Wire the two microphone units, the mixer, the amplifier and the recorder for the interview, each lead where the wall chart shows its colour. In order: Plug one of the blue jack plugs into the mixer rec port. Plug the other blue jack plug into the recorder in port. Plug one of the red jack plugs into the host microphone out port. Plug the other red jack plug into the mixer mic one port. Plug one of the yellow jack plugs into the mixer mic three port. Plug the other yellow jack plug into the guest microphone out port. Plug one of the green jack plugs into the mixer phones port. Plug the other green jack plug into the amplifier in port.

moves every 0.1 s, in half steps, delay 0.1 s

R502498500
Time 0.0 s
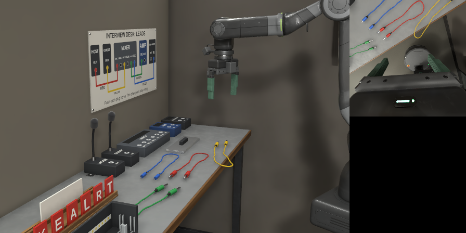C513 R541563615500600500572500569110e620485572

B504498500
B514491500
B526483500
B537476501
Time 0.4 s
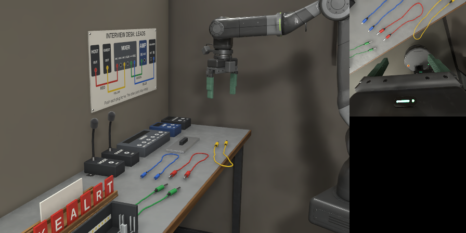C513 R540563619500600500572500569110e620485575

B544472501
B546471501
B544473500
B537477500
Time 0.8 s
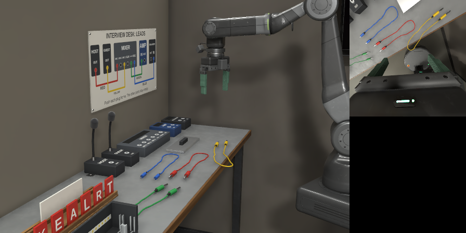C513 R535563642500600500572500569110e615485596

B527483501
B515490501
hold
hold
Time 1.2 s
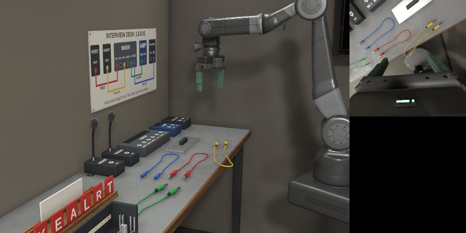C513 R533563654500600500572500570110e612485610

hold
hold
hold
hold
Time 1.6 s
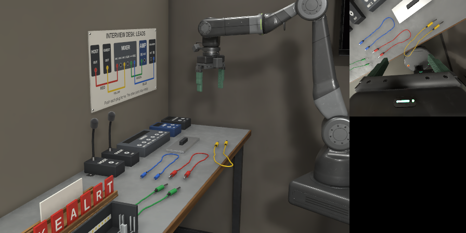C513 R533563653500600500572500570110e612485610

hold
R484512483496506498460
R465526467490512497460
R445538453484518497460
R436546442480526496500
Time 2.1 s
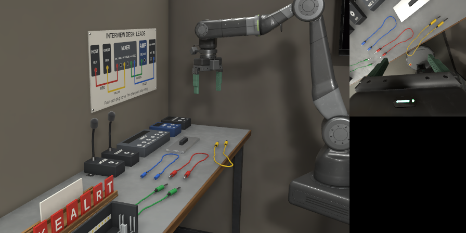C513 R529566650501600496575501566110e608486611

R428552434473534494460
R423554431469538495460
R425554433469538493478
R428552434469538493500
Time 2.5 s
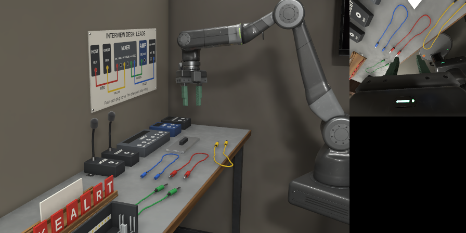C513 R513578636503597477589508545037e592493613

R430550434467540495500
R430550436467540495500
R428550436467540495500
R425552433467540495500
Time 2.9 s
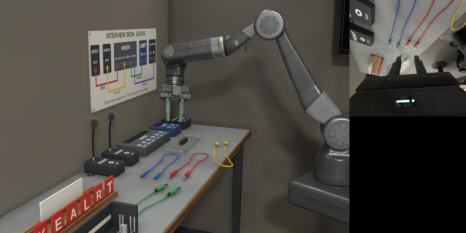C513 R496590621498589454598510514036e578502615

R425552431469540495500
R425554433471536495500
R437558444476530496500
R454558458482524498500
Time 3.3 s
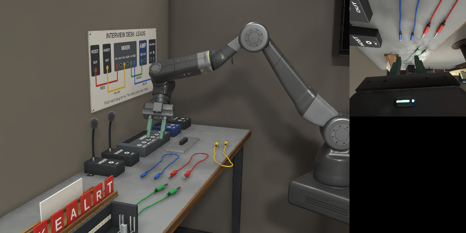C513 R479602606487577437599504484036e565513615

R474548476488514499500
R491536491494506501500
R498520498
R502506500500502502500
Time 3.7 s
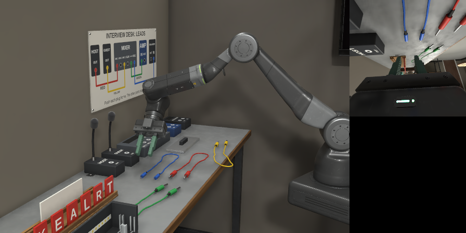C513 R472614600481571432596499472036e558520615

hold
hold
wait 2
R504496500
R504494500
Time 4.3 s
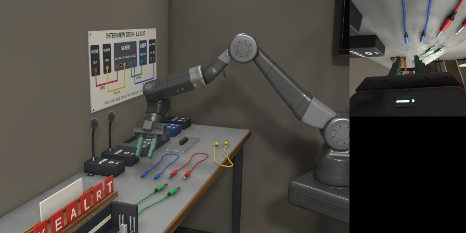C513 R472615600480571432596500471036e558520615

hold
hold
hold
R502522500
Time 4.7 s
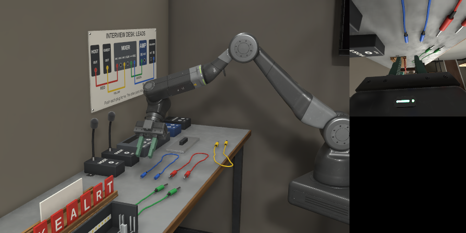C513 R472614600480571432596500471036e559520615

R502544500500502500500
R502556500
R502558500
R502548500
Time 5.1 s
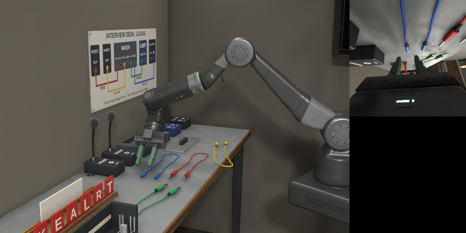C513 R472624600479571432596500471036e556524616

R502532500
R504514500
hold
hold
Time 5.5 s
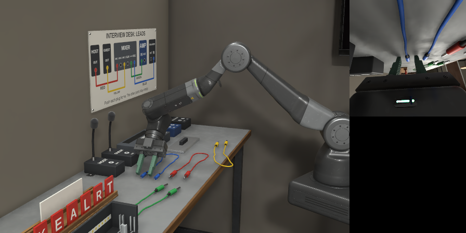C513 R472631600479571432596500471036e553528617

R502498500500500500465
hold
hold
hold
hold
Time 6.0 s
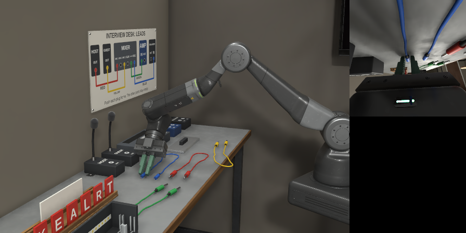C513 R472631600479571432596500471011e553528617

hold
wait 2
R504472500
R504444502502500502500
R513420507509494505500
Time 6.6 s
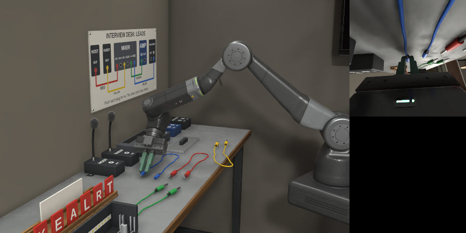C513 R472627600479571433596500471010e553527616

R521406512515486509500
R534400523521482512500
R547402534523480514500
R558408543526476516500
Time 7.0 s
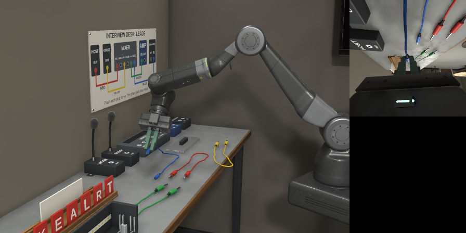C513 R478607604480577440598511481010e564514614

R567416550530474515500
R572428558532474517500
R575436567534472519500
R570448580534470519500
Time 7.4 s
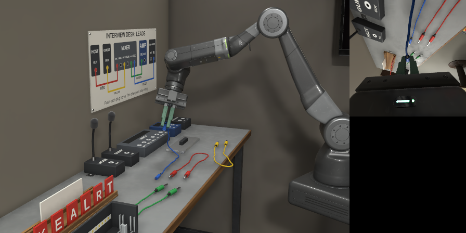C513 R492589616479587455597526505010e581499612

R564460588534470519500
R559472595536470519500
R553480599536470519500
R546490604536470521500
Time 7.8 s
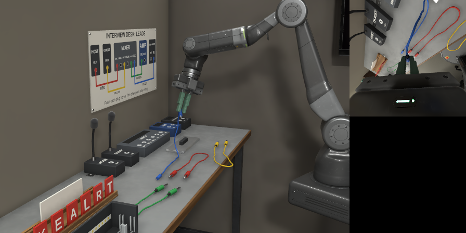C513 R506581636474593473587535534010e597491613

R536500607536472521500
R524508608536472521500
R510514612536470521500
R492522613536470519500
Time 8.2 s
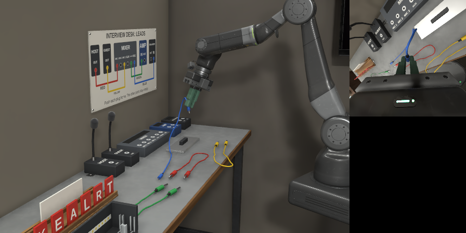C513 R512581659463592491570535562010e604488616

R478530610536472521500
R462536606536472521500
R451538603536472521500
R441542598534472521500
